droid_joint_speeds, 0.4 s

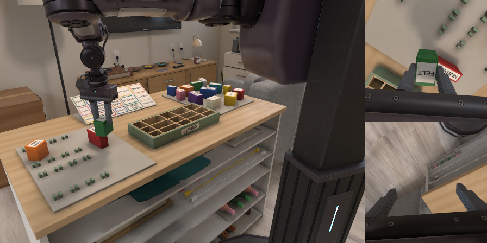R joints 91 79 -98 112 -83 -2 122, 394 -378 168, -1 0 -100, 0 100 0, 110. L joints 82 99 -97 106 -75 -3 62, 320 508 130, 0 0 -100, 56 83 0, 36. Torso joints 767. Base. Camera -489 490 467, 87 -28 -41, -31 -95 0

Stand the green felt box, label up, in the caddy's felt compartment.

[0.00, 0.00, 0.00, 0.00, 0.00, 0.00, 0.00, 0.00, -0.04, -0.70, 0.12, 0.02, -0.11, -0.09, 2.35, 0.70, 0.000, 0.000, 0.000, 0.000]
